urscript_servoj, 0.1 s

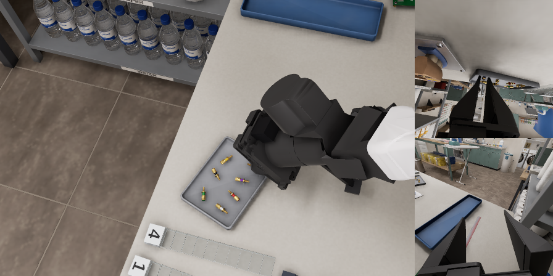R joints -57 -48 177 5 22 120, 282 -325 123, 93 28 -25, 35 -88 32, 75. L joints 28 8 130 -1 96 7, 421 124 17, 65 -22 -72, 32 95 0, 14. Camera 390 449 747, 15 -44 -88, -99 -14 -9
servoj([-0.9940, -0.8386, 3.0810, 0.0798, 0.3762, 2.0940]) # right
rq_move(0) # right
servoj([0.4876, 0.1401, 2.2686, -0.0239, 1.6815, 0.1156]) # left
rq_move(209) # left

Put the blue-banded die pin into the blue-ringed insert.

servoj([0.4875, 0.1411, 2.2684, -0.0267, 1.6785, 0.1112]) # left
rq_move(231) # left
